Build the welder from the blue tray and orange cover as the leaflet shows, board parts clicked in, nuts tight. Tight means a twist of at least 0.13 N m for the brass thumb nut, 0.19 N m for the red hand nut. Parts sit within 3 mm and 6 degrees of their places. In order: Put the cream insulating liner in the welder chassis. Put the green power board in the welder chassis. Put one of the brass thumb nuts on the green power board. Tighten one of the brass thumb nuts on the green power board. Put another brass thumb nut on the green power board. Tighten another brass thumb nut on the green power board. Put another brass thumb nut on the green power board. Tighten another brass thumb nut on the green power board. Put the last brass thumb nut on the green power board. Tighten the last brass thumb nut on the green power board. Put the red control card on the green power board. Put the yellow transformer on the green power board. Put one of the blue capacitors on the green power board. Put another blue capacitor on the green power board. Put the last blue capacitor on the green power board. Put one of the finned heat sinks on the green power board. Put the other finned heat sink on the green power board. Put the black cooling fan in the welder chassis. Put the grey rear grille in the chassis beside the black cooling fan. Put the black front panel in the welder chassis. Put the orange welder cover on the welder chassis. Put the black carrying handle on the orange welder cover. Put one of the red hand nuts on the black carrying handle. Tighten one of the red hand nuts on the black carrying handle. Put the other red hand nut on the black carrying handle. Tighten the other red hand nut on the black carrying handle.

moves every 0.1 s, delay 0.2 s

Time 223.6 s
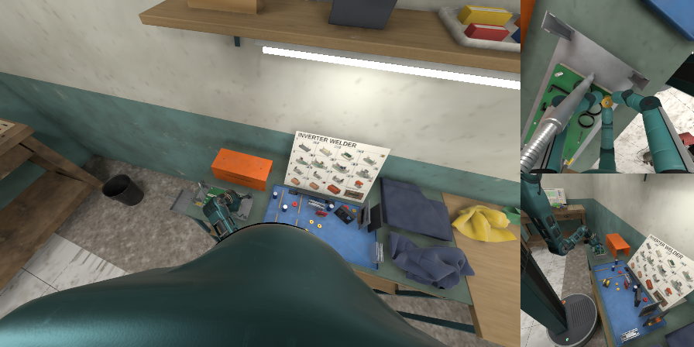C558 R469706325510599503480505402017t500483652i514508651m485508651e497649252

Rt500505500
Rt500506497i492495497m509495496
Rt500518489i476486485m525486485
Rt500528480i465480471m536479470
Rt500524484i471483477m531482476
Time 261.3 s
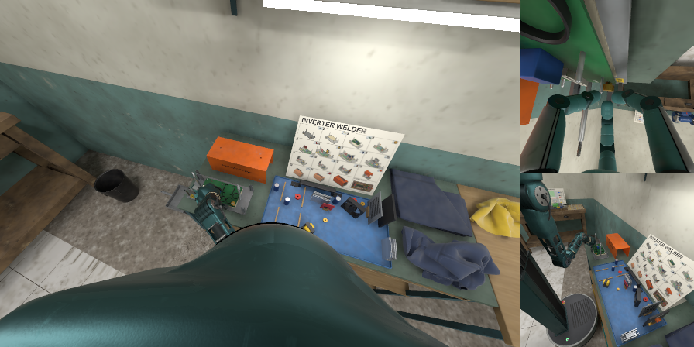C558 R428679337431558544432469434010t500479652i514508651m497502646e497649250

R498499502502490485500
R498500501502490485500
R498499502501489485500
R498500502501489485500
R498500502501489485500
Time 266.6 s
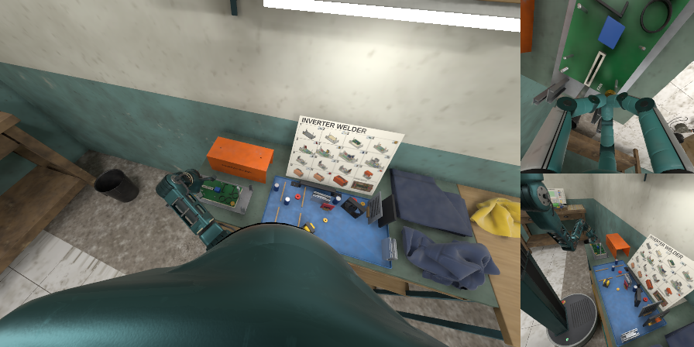C558 R426681338490599511470508405000t500490650i506503648m493504649e474640271

R500510499499497500500t500499500i500500501m501499499
R500510499499483500500t500496501i505503503m497502501
R499509500499471500500t500492503i510506506m493504503
R499508501499478500500t500492503i512507507m493504503
Rt500493503i515509509
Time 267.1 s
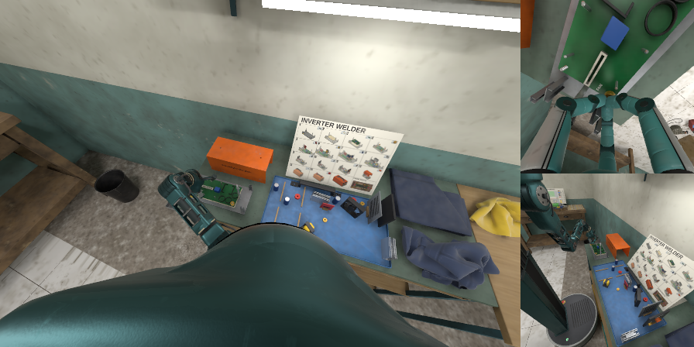C558 R426682338489599510480508402001t500489650i505503646m491505650e475641271

Rt500494502i518511510m497502501
Rt500494501i521512511
R495506500t500497501i522513512m501500500
R495503500t500497501i525514513
R495499500t500495501i529517513m499500500
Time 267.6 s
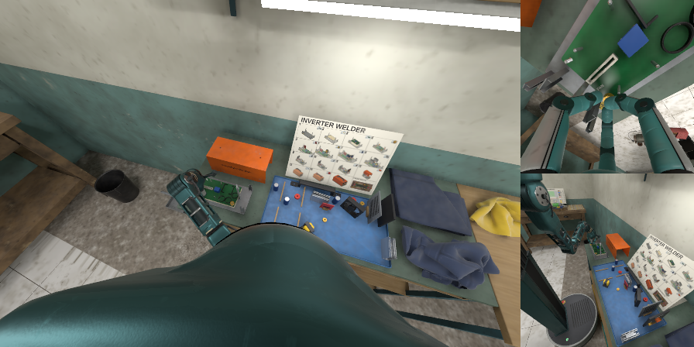C558 R426682338486599508498508400009t500483653i503502645m484509653e478642270

R495496500i532519513
R495495500i533519511
R495497500i531518509
Ri514508503
Rt500499500i488493496
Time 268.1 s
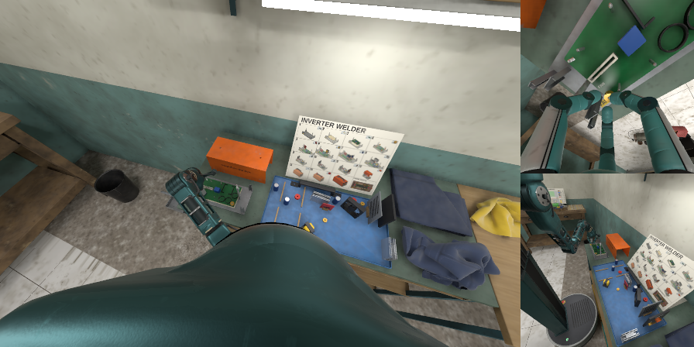C558 R427680338486599507497507400018t500480653i511507651m484509653e477642270

Rt500500499i481489495
Ri485491496
Rt500501500i492495497
Ri495497498
hold
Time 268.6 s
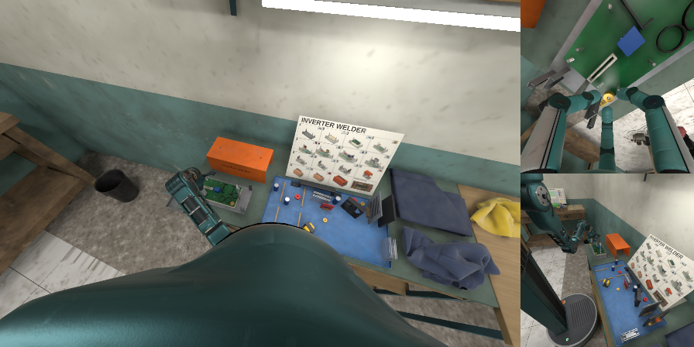C558 R427680337487599507498507400025t500479652i520512654m484509653e477642270

R495499500500499500500i498499499
R495498500501506500500t500501500
R496497499502512500500
R498498499502509500500t500501500i501500500
Rt500501500
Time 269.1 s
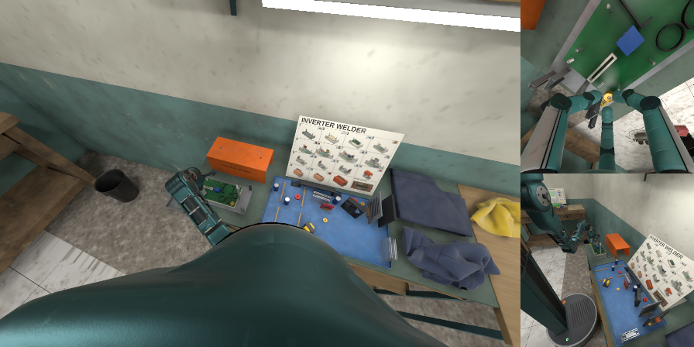C558 R427680337487599508493507400021t500480653i515509652m484509653e477642269

hold
hold
hold
hold
R502501500499501499500
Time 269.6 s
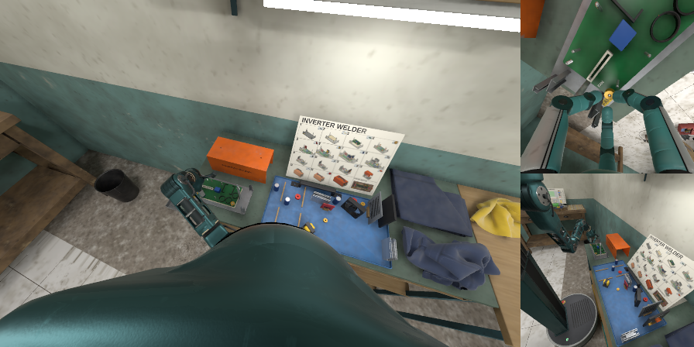C558 R427679337487599511485509401021t500482653i516509652m484509653e477642269

R504502500
R504503500499501500500
R502505500
R500506500
R500506500
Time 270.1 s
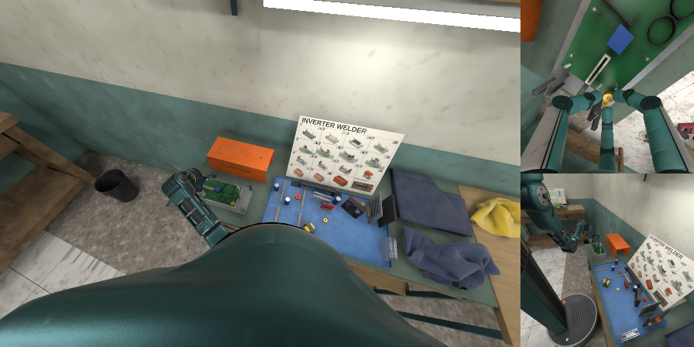C558 R428680337488599510484508402021t500482653i516509652m484509653e477642269

R500505500500498500500
R500504500500497500500
R500502500500497500500
hold
hold
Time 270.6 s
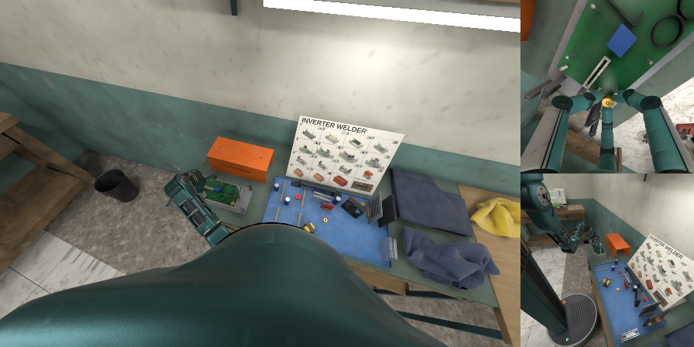C558 R428683337488599509486507401021t500482653i516509652m484509653e478642269

R501500500500499500500
R501500500500497500500t500502500i498499501m503499500
Rt500503499i497499499m504498498
R500500499500503500500t500507498i493496497m509495496
R500501499500518500500t500510496i489493494m513492493
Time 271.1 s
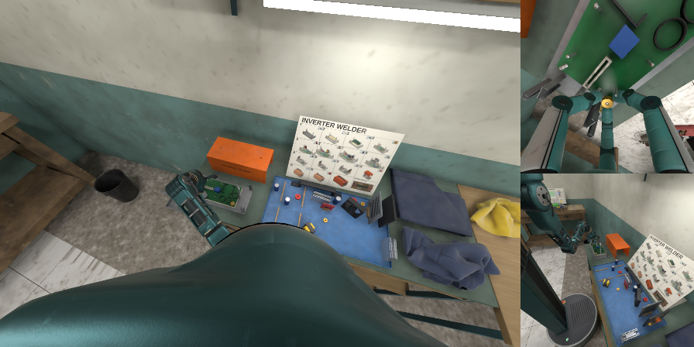C558 R428683337488599508490507401020t500482653i516509652m484509653e478642269

R500500500500529500500t500499500i500500501m501499499
R500500500500521500500t500503498i497498498m506497497
R500500500500508500500t500507497i492495496m511494495
Rt500505498i494496497m508495496
Rt500506498i493496497m509495496
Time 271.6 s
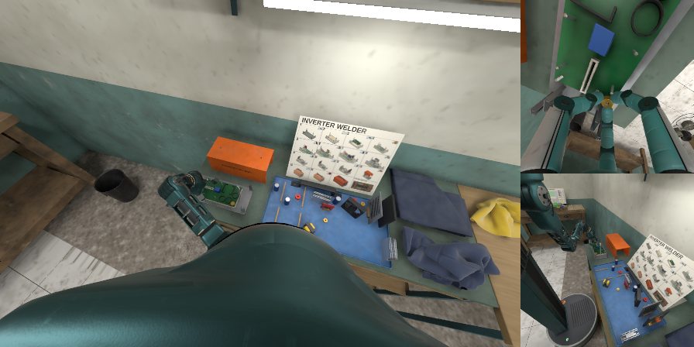C558 R428683337490599512462507408015t500485652i513508652m485508652e475641270

Rt500504498i495497498m507496497
R500500500500499499500t500501499i498499499m502499499
R500500500500495500500t500499500i501500500m499500500
R500500501500482500500t500499500i501501500
R501500501500471500500
